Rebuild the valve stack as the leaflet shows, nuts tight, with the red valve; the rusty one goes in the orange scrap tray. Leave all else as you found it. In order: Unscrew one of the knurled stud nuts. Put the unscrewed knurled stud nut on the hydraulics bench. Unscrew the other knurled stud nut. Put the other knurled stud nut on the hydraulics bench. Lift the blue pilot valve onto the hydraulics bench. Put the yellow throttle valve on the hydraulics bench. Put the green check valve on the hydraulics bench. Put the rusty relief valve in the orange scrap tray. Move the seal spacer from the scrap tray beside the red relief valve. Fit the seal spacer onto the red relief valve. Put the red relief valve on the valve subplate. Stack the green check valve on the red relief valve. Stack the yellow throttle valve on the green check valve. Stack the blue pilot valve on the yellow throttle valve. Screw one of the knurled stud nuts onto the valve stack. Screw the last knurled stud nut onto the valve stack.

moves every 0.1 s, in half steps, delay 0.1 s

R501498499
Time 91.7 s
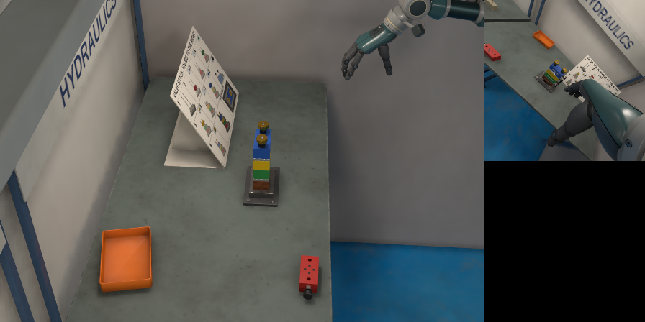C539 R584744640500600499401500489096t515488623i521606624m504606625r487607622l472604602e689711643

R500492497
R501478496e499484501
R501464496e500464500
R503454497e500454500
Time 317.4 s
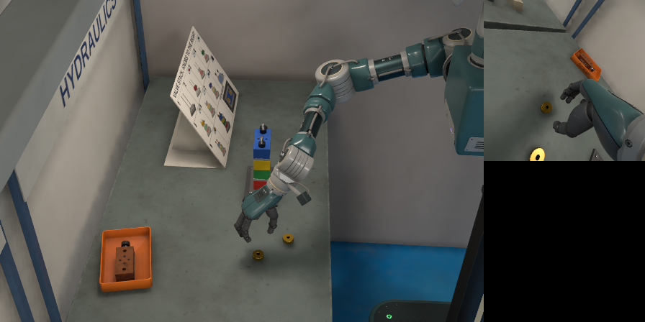C539 R508816555501600500405501469049t515515624i524578625m506579625r490540566l479539560e565753639

R502518480499502501500
R500506494499502501500
hold
R503498500
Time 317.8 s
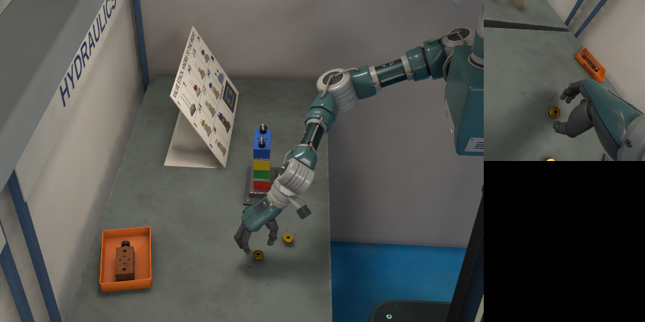C539 R508818552500600500405500470049t515515624i524578625m506579625r490540566l479539560e565754636

hold
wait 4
R501500501
hold
hold
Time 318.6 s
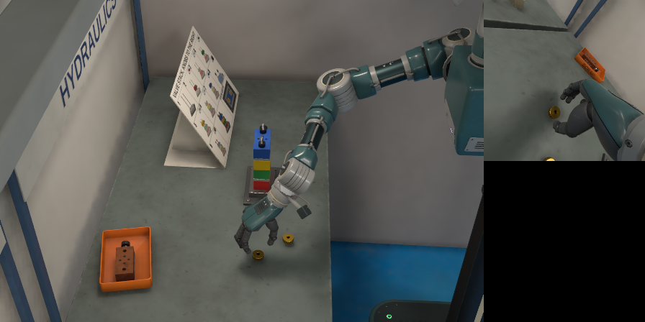C539 R508818552500600500405500470049t515515624i524578625m506579625r490540566l479539560e565754636

hold
R501524499
R500546500
R500550500
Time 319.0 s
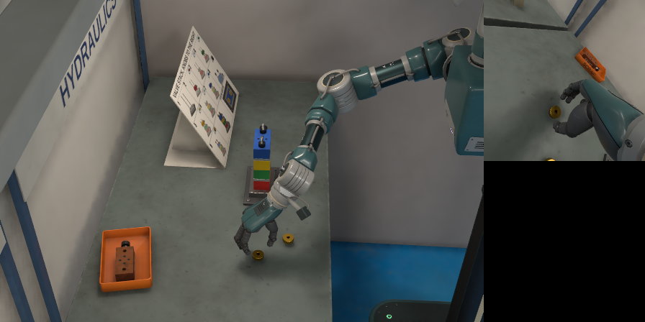C539 R508821552500600500405500470049t515515624i524578625m506579625r490540566l479539560e566755636

R501536499
R504520498
hold
hold
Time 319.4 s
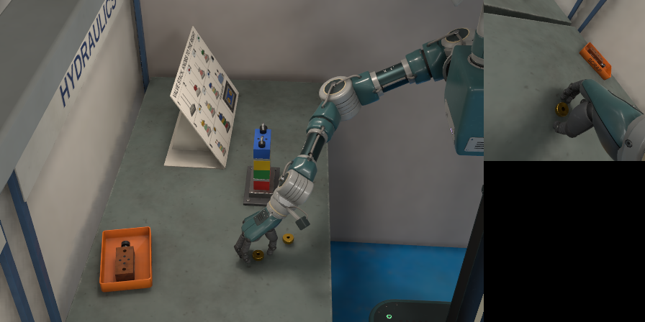C539 R508828552500600500405500470049t515515624i524578625m506579625r490540566l479539560e568759634

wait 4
R501500499t500506500i500495500m500495500
R501502499
Ri500495500m500495500
Rt500504500i500495500m500495500
Rt500504500i500495500m500495500
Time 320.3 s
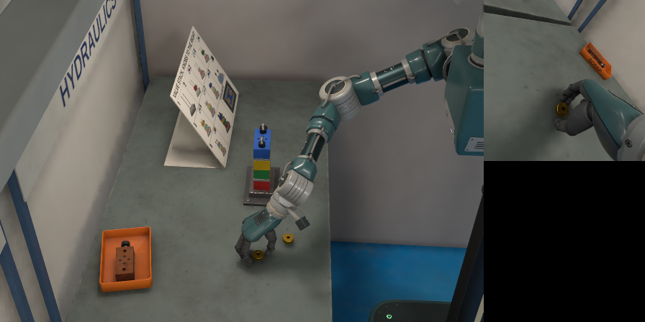C539 R508828552500600500405500470039t515520625i524574625m506574625r490540566l479539560e568760634

Rt500504500i500495500m500495500
Rt500505500i500495500m500495500
R501498499t500505500i500495500m500495500
Rt500505500i500495500m500495500
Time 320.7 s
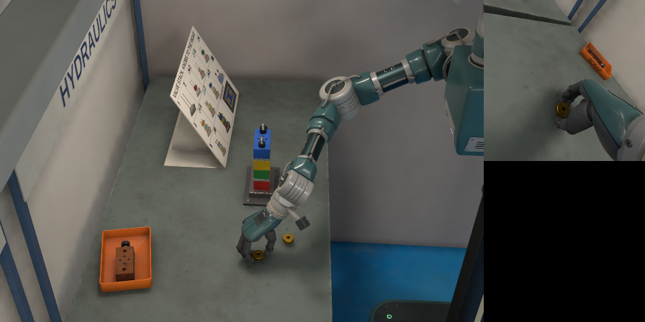C539 R508828552500600500405500470027t515525625i524567625m506567625r490540566l479539560e568760634

Rt500501500i500499500m500495500
Rt500503500i500498500m501500500
Rt501511497i499495498m500497498r500501499l500500499
Rt502518495i499491497m500494497r500500497l501500497
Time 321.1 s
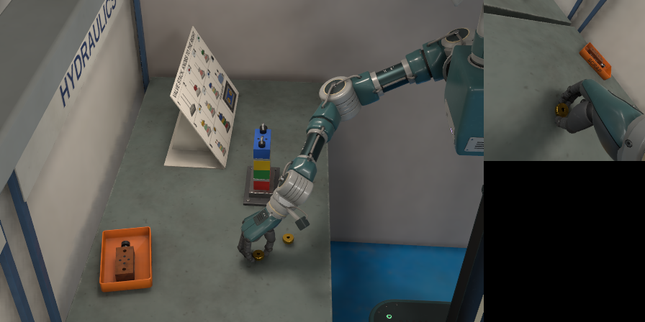C539 R507828552500600500405500470024t515526625i524565626m506564625r490540566l478539559e568760633

R503498500t502516495
R503490500r500500497l501501497
R501480499t501515496i498491498m499493498r500500497l501501497
R501470499r500500497e492480503
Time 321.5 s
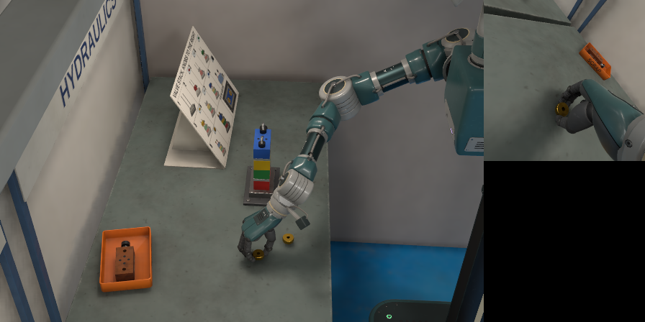C539 R508827552500600500405500470022t515528624i525565625m506564625r490540563l479539556e568759634

R501468499t502516496i498490498r500500497l500500498
R500476500t502517495i498490497m500492497r500500497l500500498
R503490500500498500500t502519494i498489496m500492496l500500498
Rt502521494i498488496m500491496r500501498l500501498
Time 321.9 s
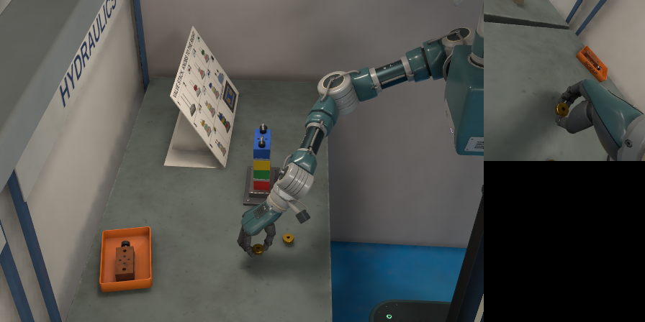C539 R507822552500600500405500470022t515528624i524565626m506563625r490540559l479540553e566756635

hold
R501494501
R504476520500498500500r499501499l500501499
R505454542500496500500
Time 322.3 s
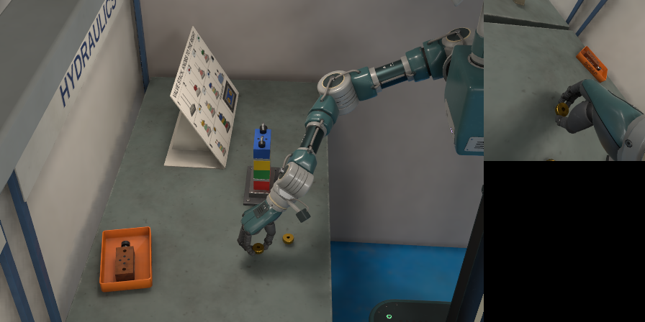C539 R508821553500600500405500469021t515528624i524565625m506563625r490541557l479541552e566756635

R505434566500494500500
R508424576500492500500m500492497r500502499e498456589
R506418580500492500500e501450589
R506418580501492499500e508448587
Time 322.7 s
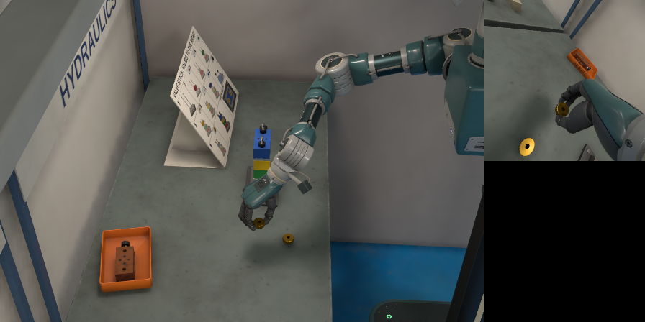C539 R508808566499600500406499465021t515528624i524565625m506563625r490542556l478542551e565750650

R508418579501492499500
R508416579500490500500
R508418579500490500500
R506418580501492499500
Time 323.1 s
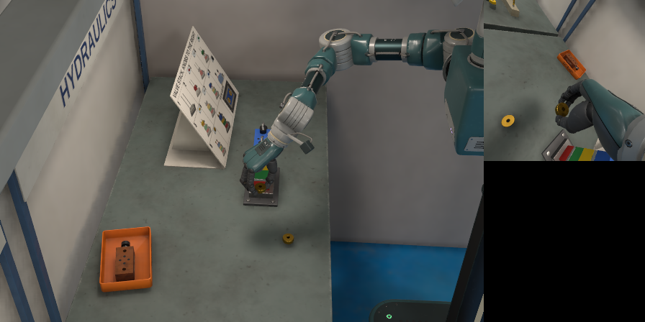C539 R510791583499600500409499459021t515528624i524565625m506563625r490543556l478541551e568740667

R508418579500492497500
R508418579501492499500e535452566
R508420579500490500500
R508424582500490500500
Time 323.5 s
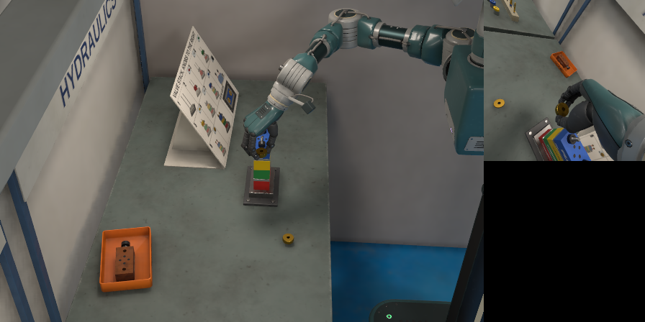C539 R511775600500600500411500454021t515528624i524565625m506563625r490543556l478541551e575731682

R508438590501492499500
R507454597501492499500
R508480600500492500500
R507498594500492500500e556498552
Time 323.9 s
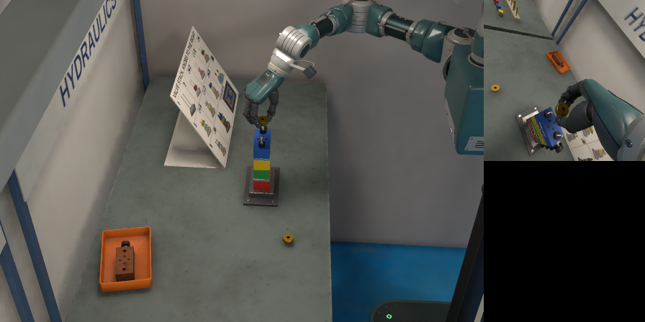C539 R512764619500600500414500449021t515528624i524565625m506563625r490543556l478541551e585726694

R508518566e542504534
R505530534
R503530508
R501526501
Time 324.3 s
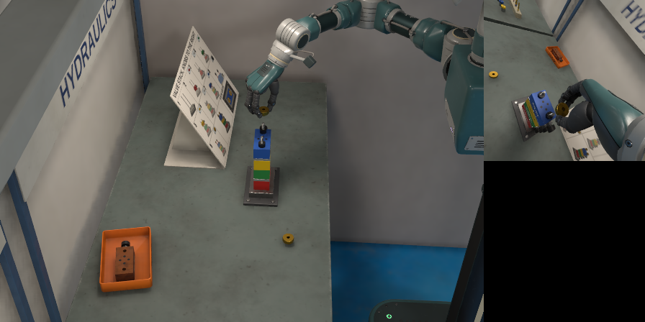C539 R513769632500600500416500446021t515528624i524565625m506563625r490543556l478541551e594727701

R501516499
R503516497
hold
R503502497
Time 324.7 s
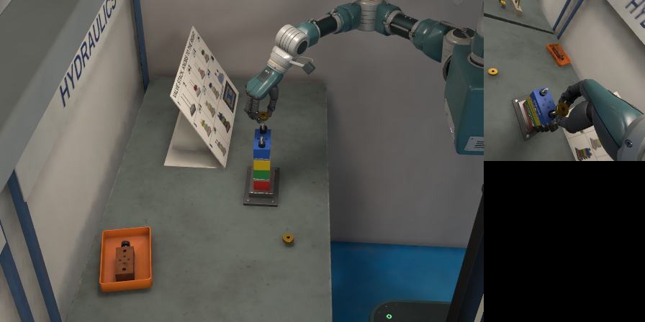C539 R513772632500600500416500446021t515528624i524565625m506563625r490543556l478541551e594729702

R503498497500498500500
hold
hold
hold
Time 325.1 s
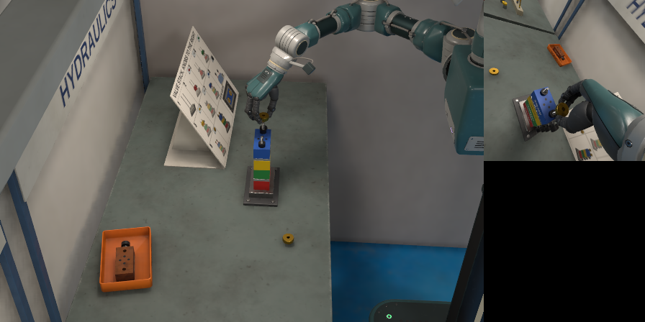C539 R513772632500600500416500446021t515528624i524565625m506563625r490543556l478541551e594729702

hold
hold
hold
hold
R502498494
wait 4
R503502500
R501506501
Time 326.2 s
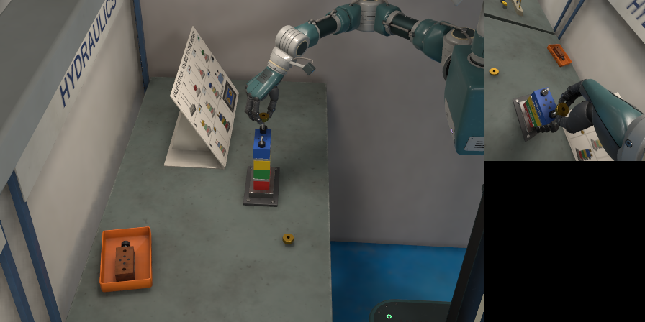C539 R513772631500600500416500446021t515528624i524565625m506563625r490543556l478541551e594729701

R503506500
R501506499
R503504497
R503504497
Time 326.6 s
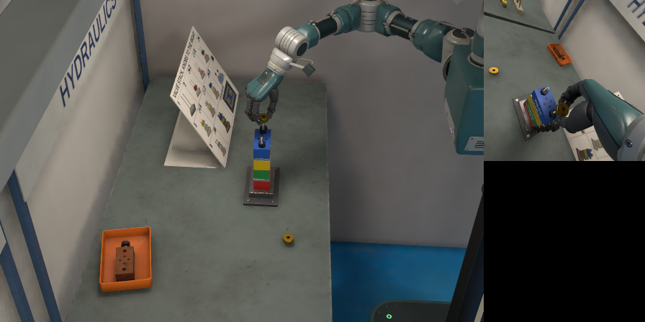C539 R513773632500600500416500446021t515528624i524565625m506563625r490543556l478541551e594730702

R503504497
R503504497
R503504497
R503504497
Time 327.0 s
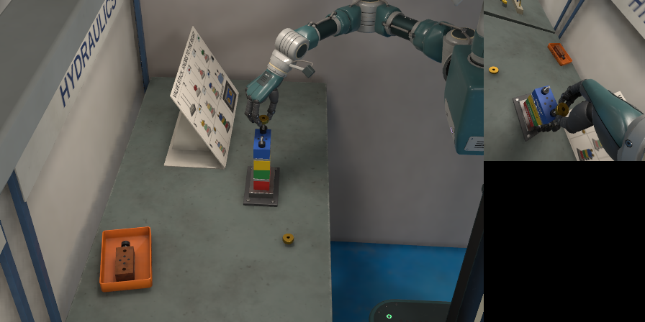C539 R513774632500600500416500446021t515528624i524565625m506563625r490543556l478541551e594730702

R503504497
R503504497
R503506497
R503510497
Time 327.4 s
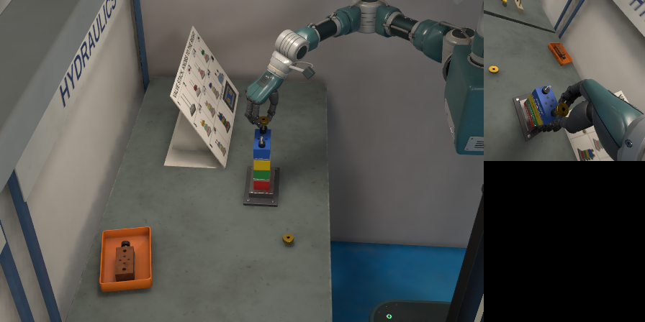C539 R513776632500600500416500446021t515528624i524565625m506563625r490543556l478541551e594730702

R503510497
R501510496
hold
hold
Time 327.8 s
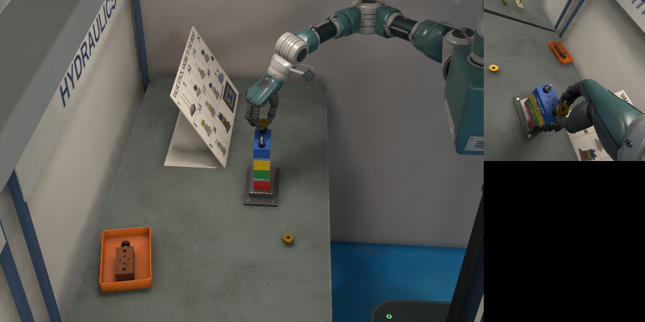C539 R513778632500600500416500446021t515528624i524565625m506563625r490543556l478541551e594732701

R503498497
hold
Rt501516496i499492498m500494498
Rt500505499i500497499m500498499
R503496497t500499500i500501500m500501500
Rt500499500m500501500
R503496497t500499500i499502500m500502500
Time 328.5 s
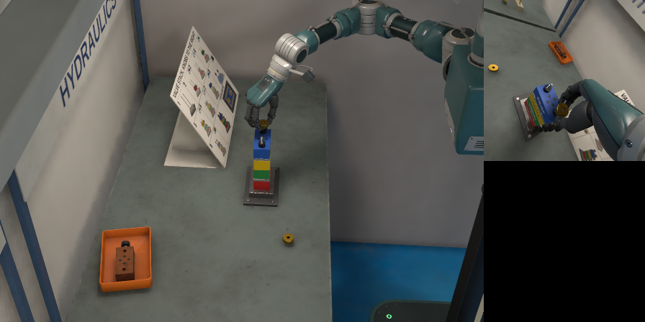C539 R513778632500600500416500446025t514526625i524566626m506564625r490543556l478541551e594732702

Rt500498500i500502500m500502500
R507498495t500495500i500505500m500506500r500499501l500499501
R534498482t501491499i500509500m500510500r500500503l501497503
R558498474t501493500r500499504l500499504
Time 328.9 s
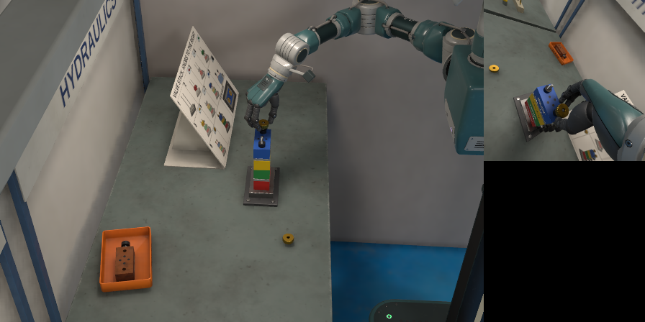C539 R514778631500600500416500446033t514522625i524570626m506569625r490542557l478541551e594731702

R538498499t501497500m501505500r500497504l500499503
R497500537r500498505l500500505
R467500562r500500504
R459502565m498495499r500501503l501500504e506490505
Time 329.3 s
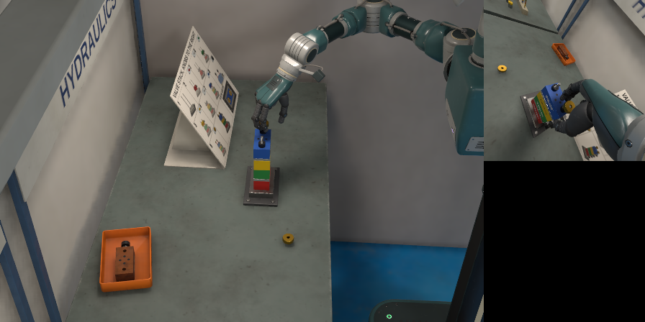C539 R518777632500600500417500445048t515517625i524576626m508584626r490540563l478539557e598732704

R445502523m498491498r500500502e473494482
R436500470i498492499m499497499
R461498436i499497500r500499501
R499498435m500501501
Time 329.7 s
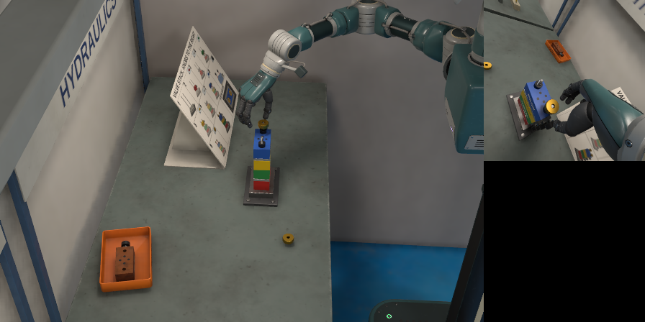C539 R507778634500600500416500446044t515517625i524576625m506575625r490540565l479539560e594731701

R524496446i500501500
R532496448
R559498472t512510500
R581500508t511514500
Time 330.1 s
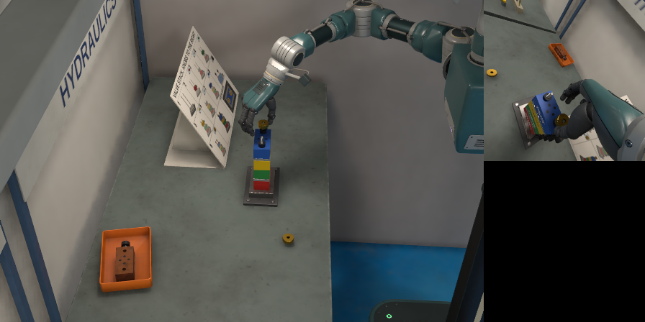C539 R513778624500600500416500445048t514514625i524576625m506577626r490540566l479539560e590731698

R554502548t503505499
R502498564t499500500e537494527
R469498566t497498500e516494512
R457502561m498493498e504492504
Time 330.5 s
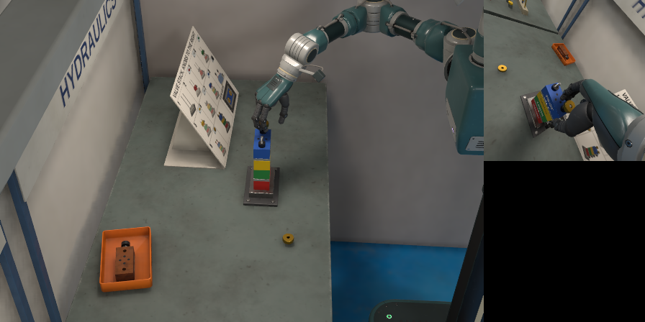C539 R517777634500600500417499445048t516518624i525579625m507584627r490540566l479539560e598731704

R445502520m499491498e472498480
R436500470i498492500m500497499
R462498437i499497500m500500501
R500498433m500501500
